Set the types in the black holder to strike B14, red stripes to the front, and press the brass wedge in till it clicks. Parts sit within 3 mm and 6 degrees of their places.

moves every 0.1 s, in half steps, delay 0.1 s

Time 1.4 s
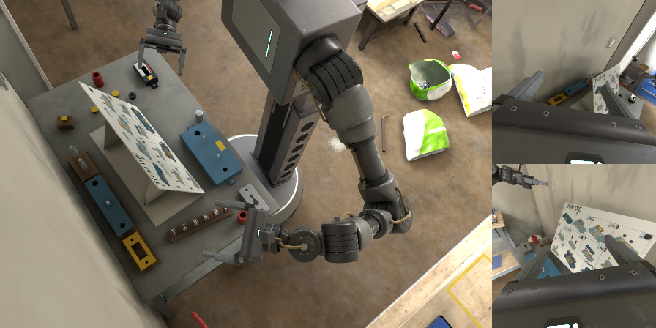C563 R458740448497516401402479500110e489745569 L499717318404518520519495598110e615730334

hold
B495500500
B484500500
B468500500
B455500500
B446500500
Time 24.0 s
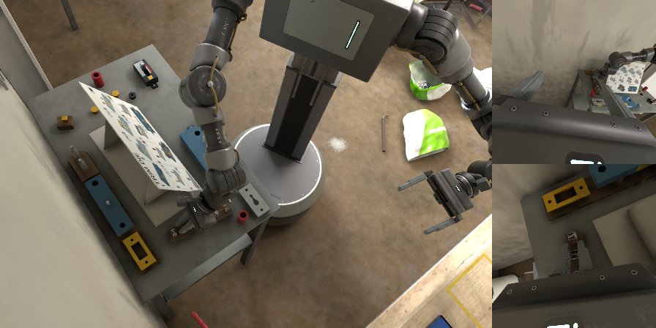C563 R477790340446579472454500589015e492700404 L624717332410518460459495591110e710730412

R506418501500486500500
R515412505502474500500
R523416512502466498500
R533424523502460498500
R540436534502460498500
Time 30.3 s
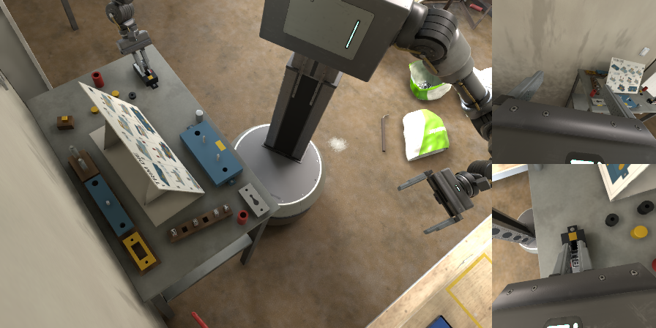C563 R436793490535580451419500441015e435676536 L624716332410518460459495591110e709730412

hold
hold
R500502500500500500512
hold
hold
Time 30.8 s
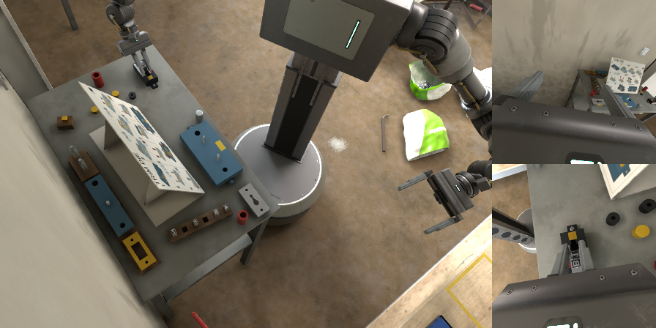C563 R436794490535580451419500441026e435677535 L624717332410518460459495591110e709730412

hold
R500492500
R500478500
R500462498
R501450494500502500500
R499436474500504500500
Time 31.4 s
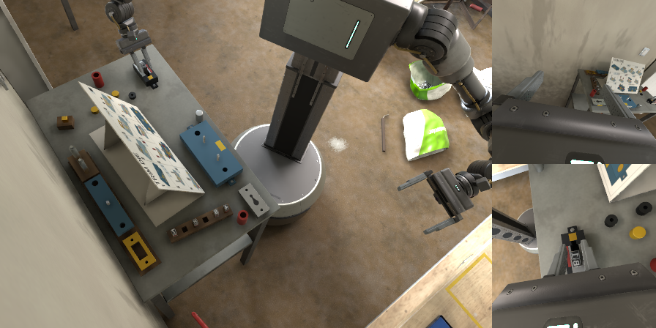C563 R436791490535580451419500441027e436674537 L624717332410518460459495591110e709730412

R499426448500508500500
R498424424502514500500
R499426412504518502500
R502432405504520502500
R504436403504520502500
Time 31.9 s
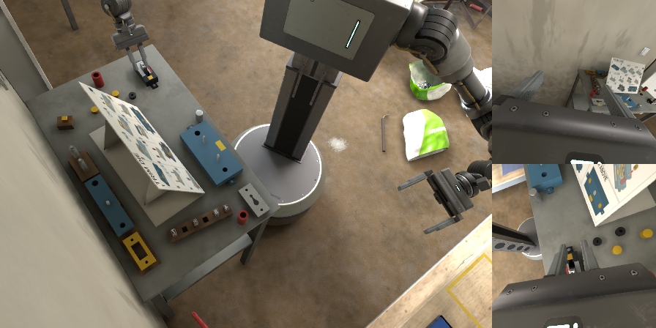C563 R436773476530581449414500449027e441667544 L624717332410518460459495591110e709730412

R508440401504522502500
R511444396504524502500
R515450396504524502500
R519454395506524503500
R523458395506526503500
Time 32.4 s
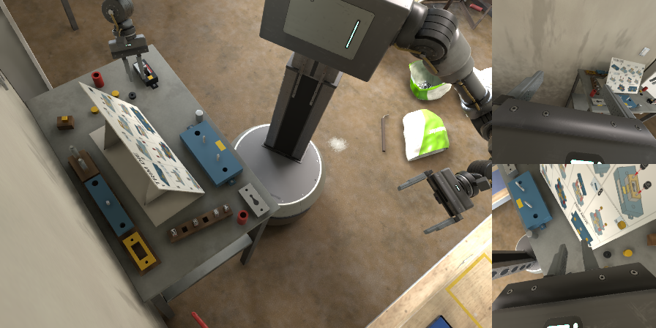C563 R438758451518584448406500467027e438668540 L624717332410518460459495591110e709730412

R527460393506528501500
R531466394506528499500
R535470392504528500500
R539476393504528502500
R543482395502530502500e475528356
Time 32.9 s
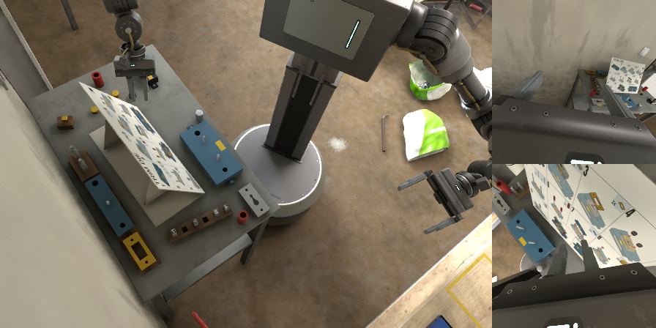C563 R445749424505586450401500490027e428678518 L624717332410518460459495591110e709730412

R550488396502532500500
R556494398500534500500
R560500401500534500500e511506332
R564508405500534500500e524480329
R567514409498536500500e542460327
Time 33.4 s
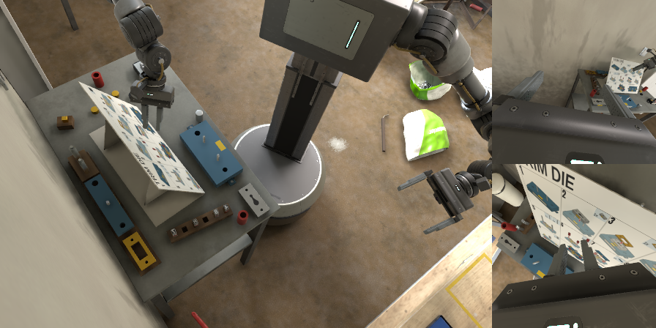C563 R457746398492587451401500517027e425683479 L624717332410518460459495591110e710730412

R571520414496536500500e559452329
R574526420496538500500e581450329 Le500500500
R577534426498538502500e603452332
R579538429496538502500e624452338
R580550437496538502500e641466353
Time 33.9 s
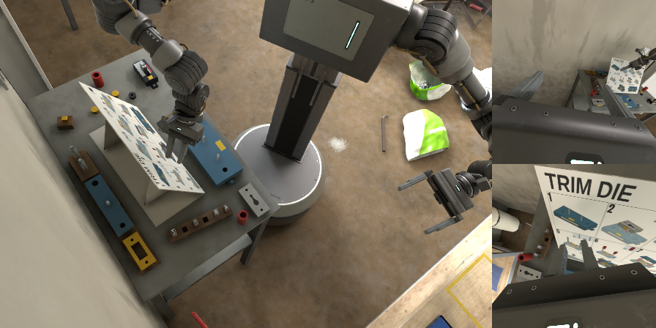C563 R474752376476586455412500547027e442672436 L624716332410518460459495591110e710729412

R579552444496540502500e653478371
R581556449496542502500e658504391
R578562458498542502500e654524414
R577568464498540500500e644542433
R573572468498538500500
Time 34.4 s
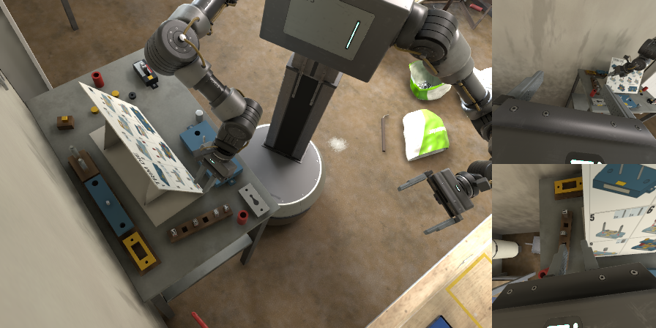C563 R494766362460584464433500574027e478670405 L624717332410518460459495591110e710730412

R568578475500534500500
R555576484500524500500
R533562491500512500500
R516542496
R504520500498502498500
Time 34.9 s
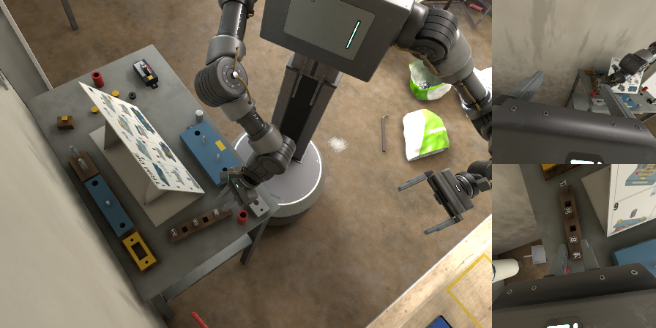C563 R509784356451584475453499588027e504686398 L625717332410518460459495591110e709730412

hold
hold
hold
R500510500502498500500
R498522500502498502500
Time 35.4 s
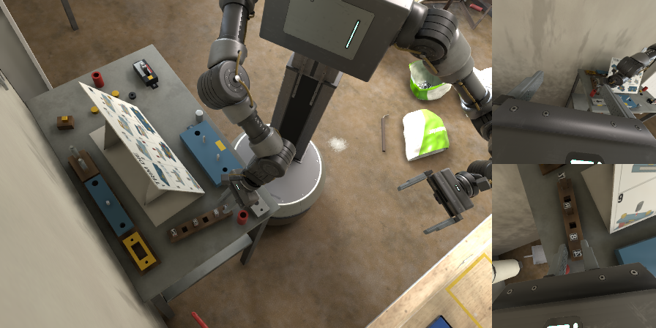C563 R509786356452584475454501589027e505689398 L624717332410518460459495591110e709730412

R498534502
R498536502
R498530500
R500520500
R500510500
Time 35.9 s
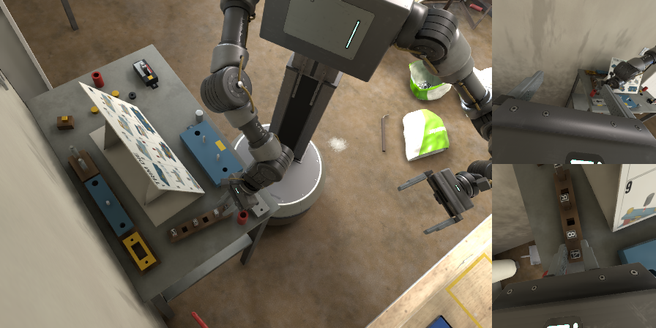C563 R509794356451584475453499588027e507694399 L624717332410518460459495591110e709730412

hold
hold
R500500500500500500473
hold
hold
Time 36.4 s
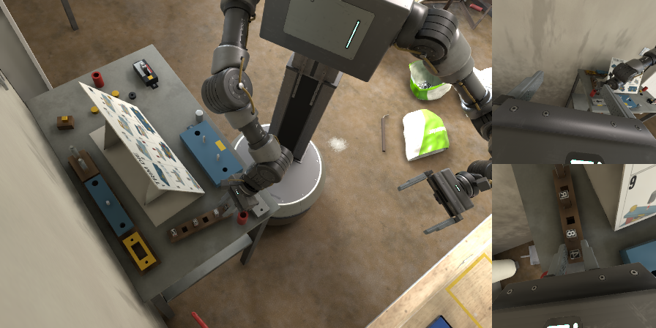C563 R509795356451584475453499588020e507696399 L624717332410518460459495591110e709730412

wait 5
R498500504
hold
hold
hold
R500488500
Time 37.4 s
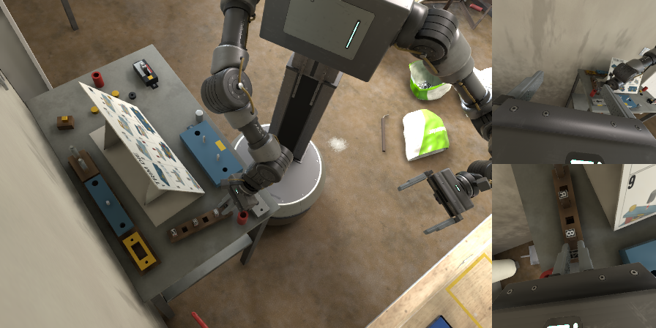C563 R509795357451584475453500588015e507696400 L624717332410518460459495591110e709730412

R500476500
R500464500
R498454502
R496432502500494500500
R490412505500484498500
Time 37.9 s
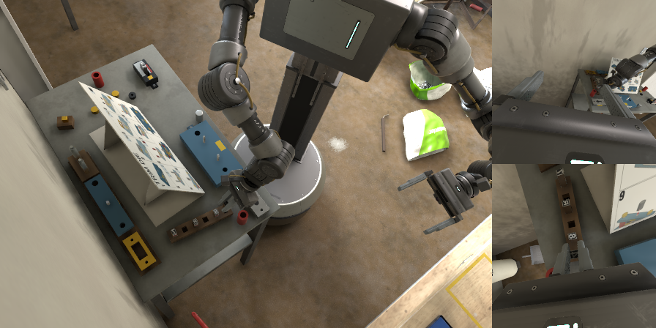C563 R509787357452584475453499588015e505691399 L624717332410518460459495591110e709730412

R479404510500472498500
R464406520502464498500e417402515
R449420533504460498500e403406530
R436434545506460495500e382420548
R427452556506460495500e368440566
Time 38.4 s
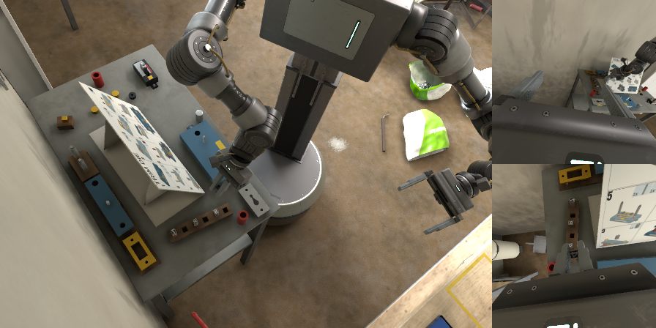C563 R501765362461585464431500572015e488669402 L624717332410518460459495591110e709730412

R422464562506458495500e366454580
R421476569508458495500e363468597
R419486575508460495500
R422496583508460495500
R423500586508460495500
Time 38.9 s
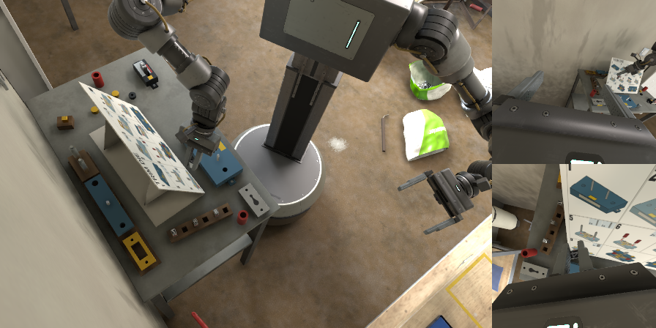C563 R482758378479588458410500544015e454659423 L624717332410518460459495591110e709730412

R427504590508460497500e386534665
R429506594506460497500e402548677
R432510598504462500500
R434510599502462500500
R442510603500464500500
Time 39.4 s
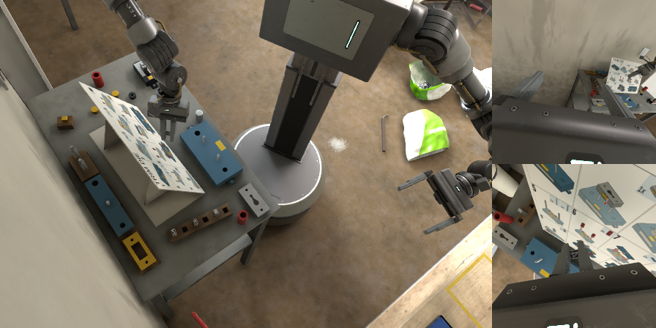C563 R464760402495591458401500511015e428667464 L624716332410518460459495591110e709730412

R446510602498466500500
R449512606496466500500
R451512606496468500500
R455512607494470499500
R457514609494470499500
